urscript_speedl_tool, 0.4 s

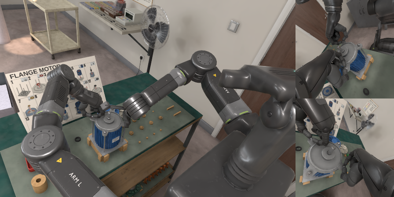R 11 619 584, -1 100 1, -8 -1 100, 0, tips 17 35 106, 19 55 108, 7 45 63, -10 43 57, -22 41 51. L -130 621 596, 3 100 0, -99 3 -16, 1, tips 17 -35 106, 21 -55 107, 6 -45 62, -10 -43 56, -22 -42 51. Base. Camera 1664, 11 62 77, 99 -17 0

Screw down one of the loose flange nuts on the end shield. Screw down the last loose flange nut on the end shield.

speedl(in_tool([0.007, 0.002, -0.001, -0.05, 0.03, -1.81]), a=5) # right
rq_move(236) # right
set_thumb([0.000, -0.012, 0.000]) # right
set_index([-0.003, 0.007, 0.000]) # right
set_middle([0.000, 0.000, 0.000]) # right
set_ring([0.000, 0.000, 0.000]) # right
set_little([0.000, 0.000, 0.000]) # right
speedl(in_tool([0.000, 0.007, -0.001, -0.04, -0.04, -1.79]), a=5) # left
rq_move(240) # left
set_thumb([-0.001, 0.006, 0.000]) # left
set_index([0.000, -0.009, 0.000]) # left
set_middle([0.000, 0.000, 0.000]) # left
set_ring([0.000, 0.000, 0.000]) # left
set_little([0.000, 0.000, 0.000]) # left
set_base([0.000, 0.000, 0.000])
